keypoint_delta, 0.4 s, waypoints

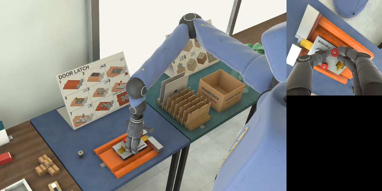R 45 1225 1089, 1 100 0, -35 1 -94, 20, tips 0 -23 177, 15 20 178, -15 19 178. Base. Camera 1283, 4 64 77, 100 -7 0

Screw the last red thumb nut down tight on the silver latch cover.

R500498500501501504498501496t500500500i500500500m500502500 B500500500
